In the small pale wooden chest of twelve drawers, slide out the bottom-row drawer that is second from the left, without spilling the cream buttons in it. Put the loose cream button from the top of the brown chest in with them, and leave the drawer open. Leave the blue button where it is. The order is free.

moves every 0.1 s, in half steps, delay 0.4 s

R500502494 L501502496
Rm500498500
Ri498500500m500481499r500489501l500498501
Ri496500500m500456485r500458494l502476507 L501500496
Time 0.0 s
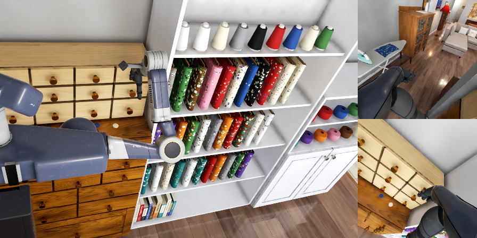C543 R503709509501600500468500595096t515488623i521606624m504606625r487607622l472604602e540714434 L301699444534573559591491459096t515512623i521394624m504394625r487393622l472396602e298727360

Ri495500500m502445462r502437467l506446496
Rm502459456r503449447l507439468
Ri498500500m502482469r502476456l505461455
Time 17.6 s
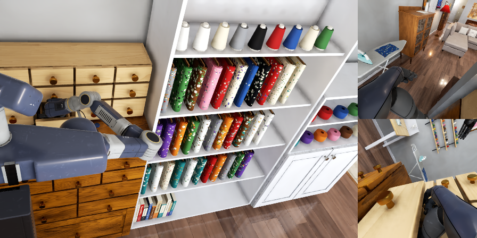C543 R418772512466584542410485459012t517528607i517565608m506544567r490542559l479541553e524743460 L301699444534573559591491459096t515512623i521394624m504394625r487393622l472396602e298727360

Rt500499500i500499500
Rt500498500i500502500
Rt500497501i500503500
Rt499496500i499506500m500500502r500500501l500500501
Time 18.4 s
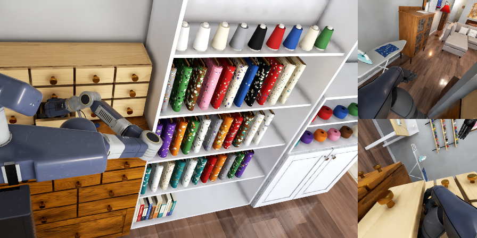C543 R418772512466584542410485459015t517525607i517567608m506544567r490542559l479541553e524743460 L301699444534573559591491459096t515512623i521394624m504394625r487393622l472396602e298727360

R504478490m500500502
R510460482m500500501r500500502l501500501e493476524
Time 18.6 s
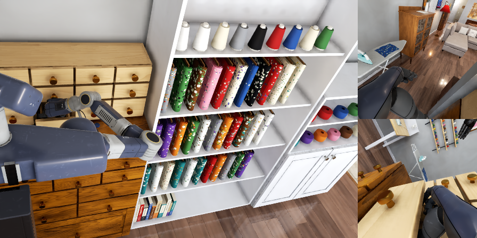C543 R418772512466584542410485459019t516523607i517571608m506543569r490541560l478540555e524743460 L301699444534573559591491459096t515512623i521394624m504394625r487393622l472396602e298727360

R515444473r500500502l501500501e500466520
R527432465504500501500e509470506
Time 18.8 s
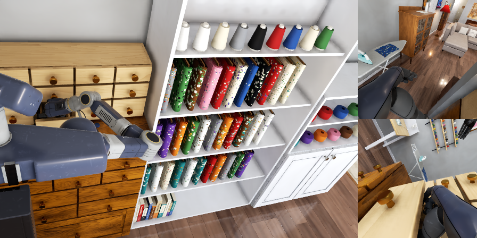C543 R418772512467584542410485459020t517523606i517571608m506544573r490541561l478539557e524743460 L301699444534573559591491459096t515512623i521394624m504394625r487393622l472396602e298727360

R544428450508500503500r500500502l500500501e520480480
R562436440514500506500e531494449
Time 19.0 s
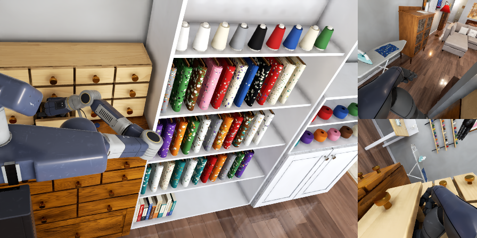C543 R418769511467584542410485459020t517523606i517571608m506544574r490541562l478539558e524742460 L301699444534573559591491459096t515512623i521394624m504394625r487393622l472396602e298727360

R578452436518500507500r500499501e531518421
R580470442520500508500r500499501e519538409
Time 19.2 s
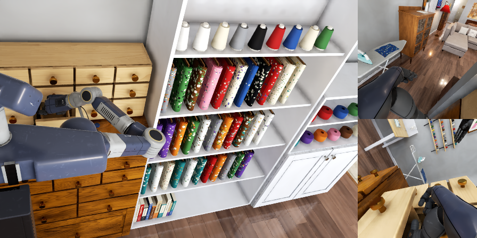C543 R420764509467584542410485459020t517523606i517571608m506544574r490541564l479539559e527738459 L301699444534573559591491459096t515512623i521394624m504394625r487393622l472396602e298727360

R572482453516500507500e507538422
R549494470509500506500e498524459
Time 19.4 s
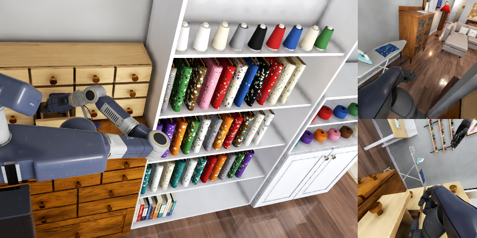C543 R425754503466582546410486458020t517523606i517571608m506544574r490541565l479539559e530736454 L301699444534573559591491459096t515512623i521394624m504394625r487393622l472396602e298727360

R523500486503500503500
hold
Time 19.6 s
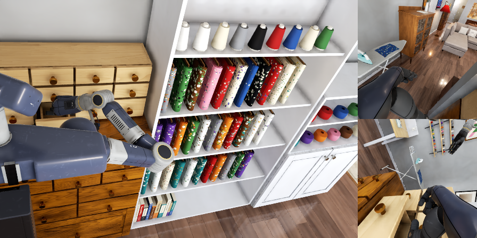C543 R433749496464577552410487457020t517523606i517571608m506544574r490541565l479539560e535737442 L301699444534573559591491459096t515512623i521394624m504394625r487393622l472396602e298727360

hold
hold
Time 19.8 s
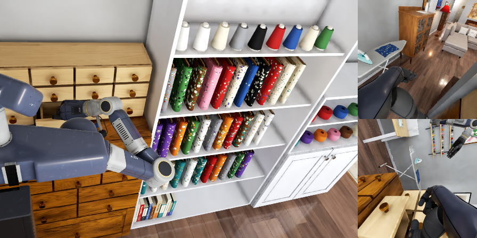C543 R440747491462573557411487457020t517523606i517571608m506544574r490540566l479539560e536742429 L302698444534573560591491459096t515512623i521394624m504394625r487393622l472396602e298727360

hold
hold
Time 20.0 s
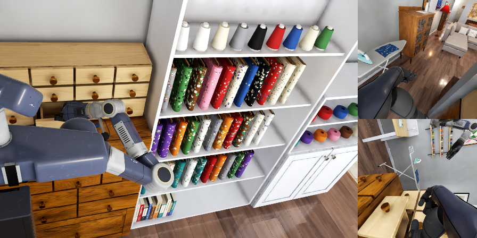C543 R441747491462572557411487457020t517523606i517571608m506544574r490540566l479539560e535744424 L301699444534573560591491459096t515512623i521394624m504394625r487393622l472396602e298727360

R507500493
R507502496
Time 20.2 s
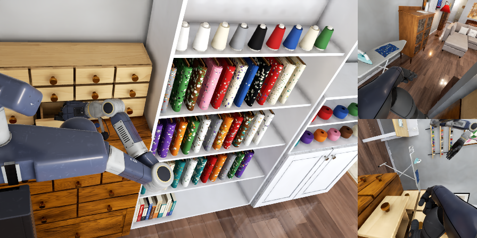C543 R441747491462573557411487457020t517523606i517571608m506544574r490540566l479539560e535744425 L301699444534573559591491459096t515512623i521394624m504394625r487393622l472396602e298727360

R506502497
hold
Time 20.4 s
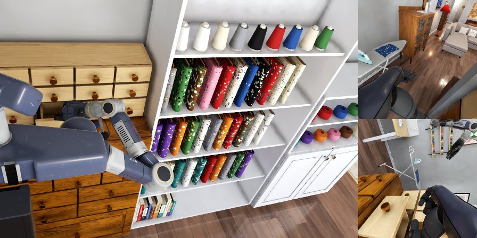C543 R441747491462573557411487457020t517523606i517571608m506544574r490540566l479539560e535744424 L301699444534573559591491459096t515512623i521394624m504394625r487393622l472396602e298727360

hold
hold
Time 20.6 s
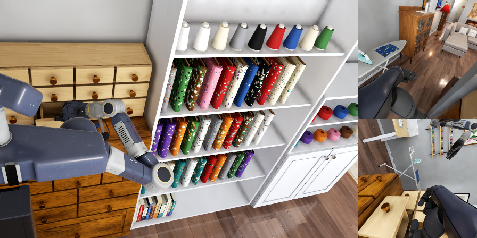C543 R441747491462573557411487457020t517523606i517571608m506544574r490540566l479539560e535744424 L301699444534573559591491459096t515512623i521394624m504394625r487393622l472396602e298727360

hold
hold
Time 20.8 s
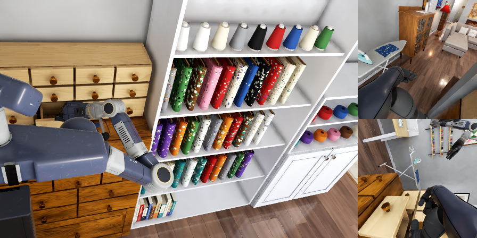C543 R441747491462573557411487457020t517523606i517571608m506544574r490540566l479539560e535744424 L301699444534573559591491459096t515512623i521394624m504394625r487393622l472396602e298727360

hold
hold
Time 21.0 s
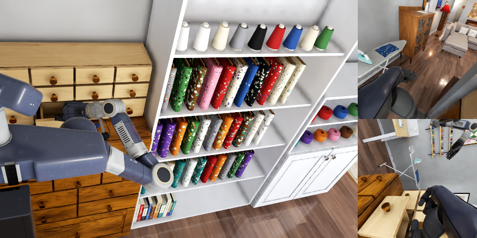C543 R441747491462573557411487457020t517523606i517571608m506544574r490540566l479539560e535744424 L301699444534573559591491459096t515512623i521394624m504394625r487393622l472396602e298727360

hold
hold
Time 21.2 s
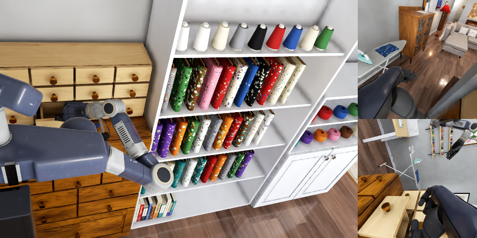C543 R441747491462573557411487457020t517523606i517571608m506544574r490540566l479539560e535744424 L301699444534573559591491459096t515512623i521394624m504394625r487393622l472396602e298727360

hold
hold
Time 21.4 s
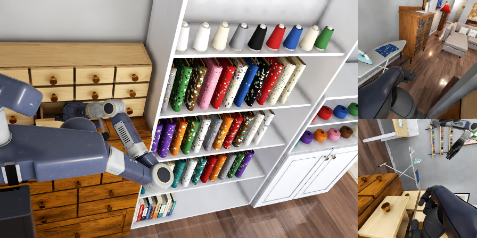C543 R441747491462573557411487457020t517523606i517571608m506544574r490540566l479539560e535744424 L301699444534573559591491459096t515512623i521394624m504394625r487393622l472396602e298727360

hold
hold
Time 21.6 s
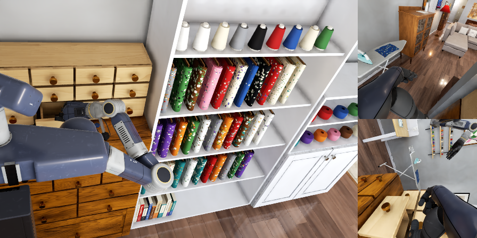C543 R441747491462573557411487457020t517523606i517571608m506544574r490540566l479539560e535744424 L301699444534573559591491459096t515512623i521394624m504394625r487393622l472396602e298727360

done
